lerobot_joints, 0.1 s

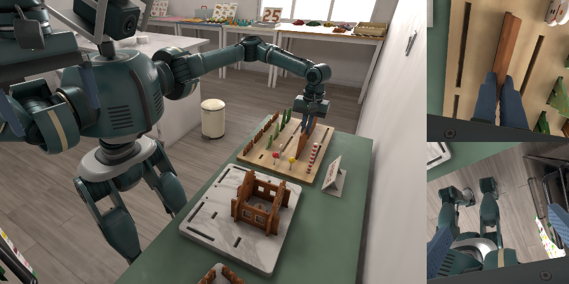R joints 157 56 -106 112 -39 112 -118, 270 -239 393, 0 0 -100, 0 -100 0, 110. L joints 115 68 -121 86 100 -84 -68, 467 453 108, 0 0 -100, -99 -13 0, 6. Torso joints 365. Base. Camera 700 -355 573, -54 64 -55, 77 64 -1
{"right_j1.pos": 157.0, "right_j2.pos": 55.5, "right_j3.pos": -106.0, "right_j4.pos": 112.4, "right_j5.pos": -39.2, "right_j6.pos": 112.0, "right_j7.pos": -118.1, "right_grip.pos": 100, "left_j1.pos": 115.4, "left_j2.pos": 68.0, "left_j3.pos": -121.0, "left_j4.pos": 85.9, "left_j5.pos": 99.6, "left_j6.pos": -83.5, "left_j7.pos": -67.9, "left_grip.pos": 6, "t1.pos": 364.7, "forward.pos": 0.0, "left.pos": 0.0, "turn_left.pos": 0.0}

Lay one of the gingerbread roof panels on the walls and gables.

{"right_j1.pos": 157.0, "right_j2.pos": 55.6, "right_j3.pos": -106.0, "right_j4.pos": 112.4, "right_j5.pos": -39.2, "right_j6.pos": 112.0, "right_j7.pos": -118.1, "right_grip.pos": 100, "left_j1.pos": 116.5, "left_j2.pos": 67.9, "left_j3.pos": -120.2, "left_j4.pos": 85.6, "left_j5.pos": 99.9, "left_j6.pos": -85.5, "left_j7.pos": -68.1, "left_grip.pos": 0, "t1.pos": 364.8, "forward.pos": 0.0, "left.pos": 0.0, "turn_left.pos": 0.0}
